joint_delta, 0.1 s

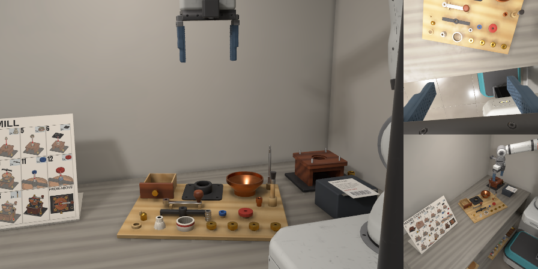R joints -31 5 100 0 74 35, 440 226 433, 0 1 -100, -7 -100 -1, 99. Torso joints 512. Base. Camera -392 449 488, 94 -23 -26, -25 -97 -3

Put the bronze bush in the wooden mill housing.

R539523544503444380460 B500500500
